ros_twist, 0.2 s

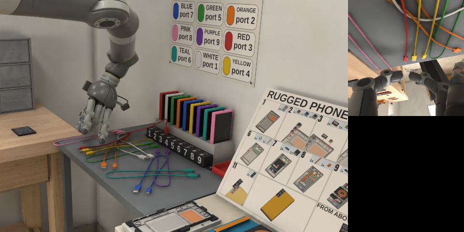R 558 78 55, -53 15 -84, -49 -86 16, 12, tips 0 -19 158, 30 121 160, 0 16 160, -30 125 157. Base. Camera -263 -810 473, 80 53 -29, 56 -83 4

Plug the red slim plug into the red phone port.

twist: {linear: {x: 0.001, y: -0.002, z: -0.062}, angular: {x: 0.02, y: 0.09, z: 0.54}}
gripper: {position: 0.012}
thumb: {thumb_x: 0.000, thumb_y: 0.000, thumb_z: 0.000}
index: {index_x: 0.000, index_y: 0.006, index_z: -0.006}
middle: {middle_x: 0.000, middle_y: 0.000, middle_z: 0.000}
ring: {ring_x: 0.000, ring_y: 0.000, ring_z: 0.000}
cmd_vel: {linear: {x: 0.000, y: 0.000}, angular: {z: 0.00}}
